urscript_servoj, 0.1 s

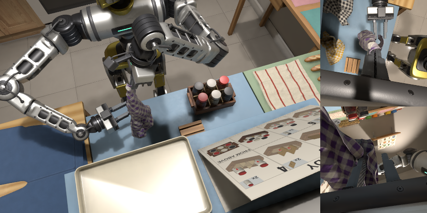R joints 88 56 -120 104 6 57 -123, 348 -83 1058, -26 96 -9, -96 -26 0, 33. L joints 98 6 -48 84 97 -115 -5, 387 -33 1293, 0 -31 -95, -100 0 0, 2. Torso joints 486. Base. Camera 713 -22 1849, -38 7 -92, 28 96 -4
servoj([1.5443, 0.9806, -2.1015, 1.8113, 0.0963, 1.0028, -2.1520]) # right
rq_move(179) # right
servoj([1.7054, 0.1000, -0.8347, 1.4675, 1.6997, -2.0094, -0.0911]) # left
rq_move(251) # left
set_torso([0.486])
set_base([0.000, 0.000, 0.0000])

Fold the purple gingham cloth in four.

servoj([1.5541, 0.9810, -2.1086, 1.8144, 0.1009, 1.0032, -2.1515]) # right
servoj([1.7088, 0.0986, -0.8335, 1.4630, 1.7017, -2.0118, -0.0922]) # left
rq_move(255) # left
set_torso([0.484])
